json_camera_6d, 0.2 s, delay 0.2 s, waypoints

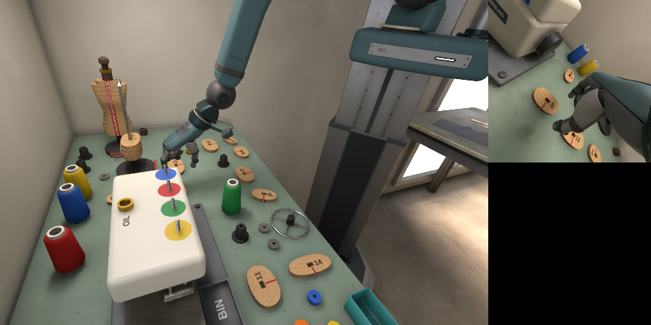R -184 10 706, -14 75 65, -91 17 -39, 39, tips 15 9 125, 15 84 125, 6 44 74. Base. Camera 478, 7 -84 -54
{"arm": {"position": [-0.184, 0.010, 0.706], "rotation": [0.397, 0.640, -0.658, -0.908, 0.167, -0.385], "gripper": 0.039, "thumb": [0.015, 0.009, 0.125], "index": [0.015, 0.084, 0.125], "middle": [0.006, 0.044, 0.074]}, "base": [0.000, 0.000, 0.000]}

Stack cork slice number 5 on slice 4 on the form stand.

{"arm": {"position": [-0.189, 0.054, 0.699], "rotation": [0.372, 0.604, -0.705, -0.922, 0.148, -0.359], "gripper": 0.040, "thumb": [0.015, 0.009, 0.125], "index": [0.015, 0.084, 0.125], "middle": [0.006, 0.044, 0.075]}, "base": [0.000, 0.000, 0.000]}
